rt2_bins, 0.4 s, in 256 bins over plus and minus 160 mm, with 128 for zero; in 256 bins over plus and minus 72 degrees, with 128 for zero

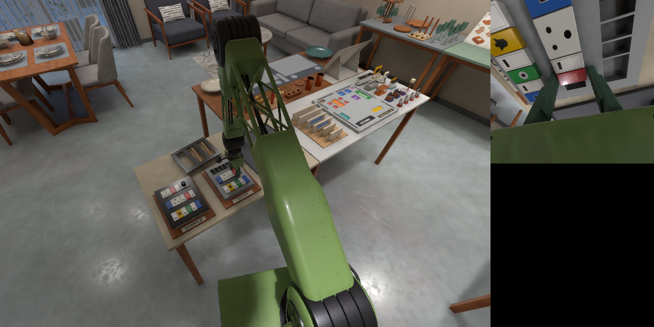R 774 97 43, 0 0 -100, 92 39 0, 53. Head -11 49. Camera 17 180 987, 65 -12 -75, -18 -98 0

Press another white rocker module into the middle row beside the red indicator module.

0 139 118 151 128 128 129 108 128 128
